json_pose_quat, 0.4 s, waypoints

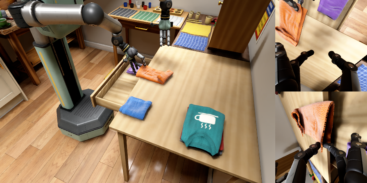R 579 88 836, 76 6 -65, -65 4 -76, 0, tips 0 -9 146, 23 86 142, 0 9 148, -23 87 141. L 663 254 941, 10 -18 -98, -32 92 -20, 40, tips 0 30 145, 23 -101 131, 0 -28 147, -23 -102 129. Base. Camera 905 -811 1508, -27 66 -70, 92 38 1
{"right": {"position": [0.579, 0.088, 0.836], "rotation": [0.322, -0.639, 0.644, -0.270], "gripper": 0.000, "thumb": [0.000, -0.009, 0.146], "index": [0.023, 0.086, 0.142], "middle": [0.000, 0.009, 0.148], "ring": [-0.023, 0.087, 0.141]}, "left": {"position": [0.663, 0.254, 0.941], "rotation": [0.035, -0.169, 0.980, -0.098], "gripper": 0.040, "thumb": [0.000, 0.030, 0.145], "index": [0.023, -0.101, 0.131], "middle": [0.000, -0.028, 0.147], "ring": [-0.023, -0.102, 0.129]}, "base": [0.000, 0.000, 0.000]}

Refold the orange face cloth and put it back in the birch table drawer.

{"right": {"position": [0.581, 0.093, 0.829], "thumb": [0.000, 0.016, 0.131], "middle": [0.000, -0.029, 0.123], "ring": [-0.023, 0.089, 0.140]}, "left": {"index": [0.023, -0.103, 0.129], "ring": [-0.023, -0.103, 0.129]}}
